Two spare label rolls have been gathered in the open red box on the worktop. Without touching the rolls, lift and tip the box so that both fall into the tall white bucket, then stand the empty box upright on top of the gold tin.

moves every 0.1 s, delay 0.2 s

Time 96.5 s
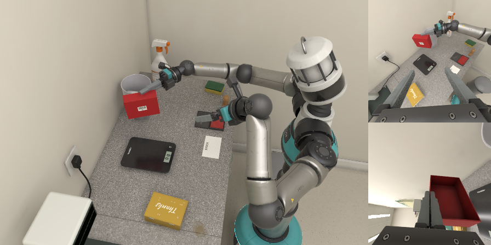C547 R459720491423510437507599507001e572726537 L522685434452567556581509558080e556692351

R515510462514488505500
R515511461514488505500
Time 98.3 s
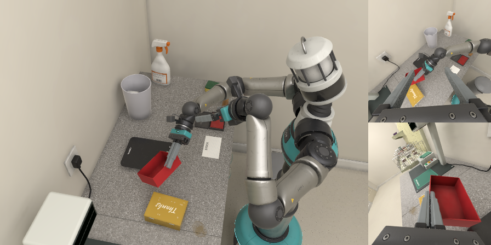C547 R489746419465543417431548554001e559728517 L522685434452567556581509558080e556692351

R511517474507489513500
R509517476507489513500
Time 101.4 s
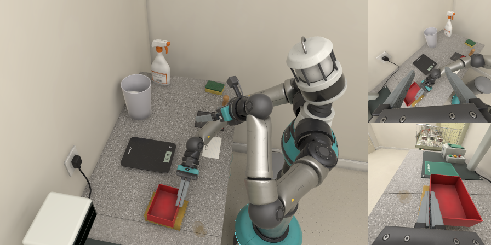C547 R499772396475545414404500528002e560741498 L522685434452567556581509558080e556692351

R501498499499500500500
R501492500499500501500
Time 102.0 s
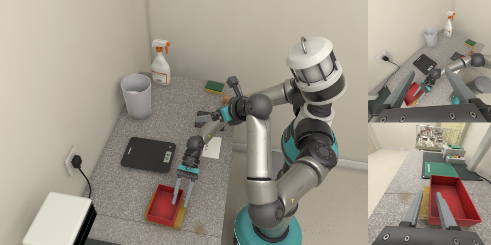C547 R500771397475545414404500528038e560740499 L522685434452567556581509558080e556692351

R506471519500500500533
R506472521
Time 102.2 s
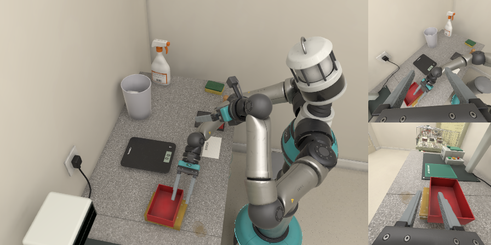C547 R500766399475545414404500528047e559738503 L522685434452567556581509558080e556692351

R507473522
R507476521
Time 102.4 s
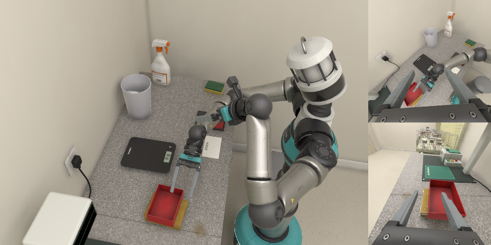C547 R501760403475545414404499528065e559735508 L522685434452567556581509558080e556692351

R506480519
R504487513
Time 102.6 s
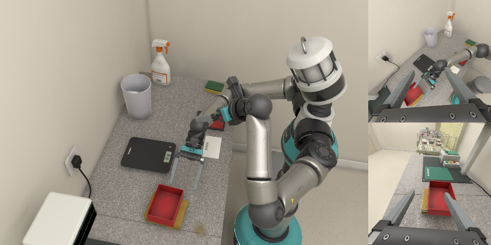C547 R503754408475545414404499528080e559732513 L522685434452567556581509558080e556692351

R502493508
R501497503
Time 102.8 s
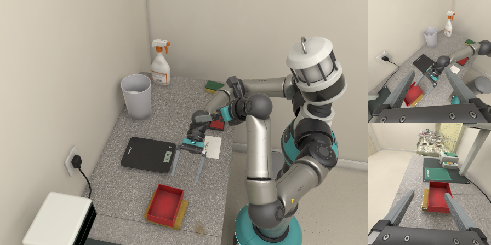C547 R504750413475545414404499528080e560730517 L522685434452567556581509558080e556692351

hold
hold
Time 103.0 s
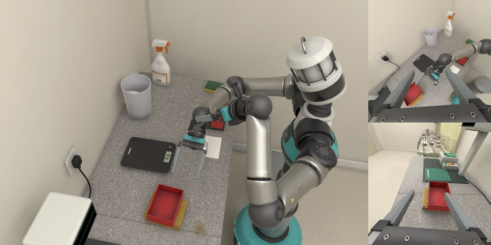C547 R505748414475545414404499528080e561730519 L522685434452567556581509558080e556692351

hold
R500500500
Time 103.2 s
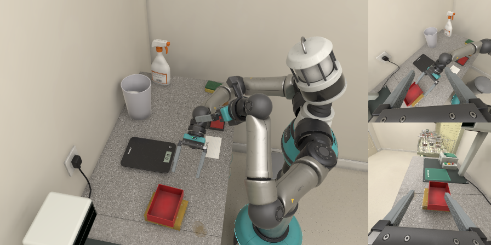C547 R505748415475545414404499528080e561729519 L522685434452567556581509558080e556692351

hold
hold
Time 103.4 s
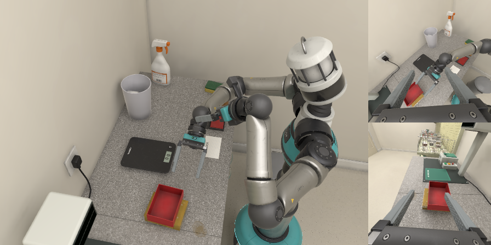C547 R505748415475545414404499528080e561729519 L522685434452567556581509558080e556692351

hold
hold
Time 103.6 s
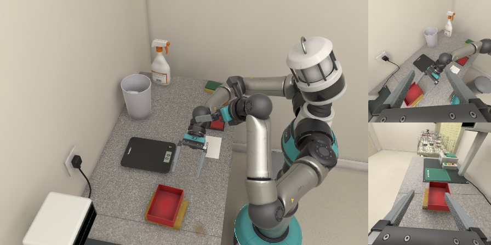C547 R505748415475545414404500528080e561729519 L522685434452567556581509558080e556692351

hold
hold
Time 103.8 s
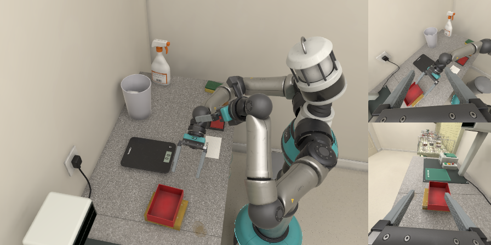C547 R505748415475545414404500528080e561729519 L522685434452567556581509558080e556692351

done
